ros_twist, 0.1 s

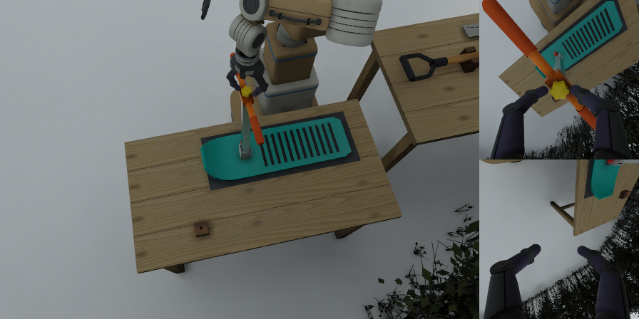R 345 -64 354, 43 36 -83, 13 88 45, 60, tips 0 -38 146, 0 38 147. L 286 396 501, 0 0 -100, -83 56 0, 36, tips 0 26 146, 0 -26 147. Base. Camera 421 947 1379, -7 -36 -93, -98 21 -1

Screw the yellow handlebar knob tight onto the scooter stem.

right_twist: {linear: {x: 0.000, y: 0.000, z: 0.000}, angular: {x: 0.00, y: 0.00, z: 0.00}}
right_gripper: {position: 0.060}
right_thumb: {thumb_x: 0.000, thumb_y: 0.000, thumb_z: 0.000}
right_index: {index_x: 0.000, index_y: 0.000, index_z: 0.000}
left_twist: {linear: {x: 0.002, y: 0.005, z: -0.002}, angular: {x: 0.02, y: 0.01, z: 1.96}}
left_gripper: {position: 0.036}
left_thumb: {thumb_x: 0.000, thumb_y: 0.000, thumb_z: 0.000}
left_index: {index_x: 0.000, index_y: 0.000, index_z: 0.000}
cmd_vel: {linear: {x: 0.000, y: 0.000}, angular: {z: 0.00}}
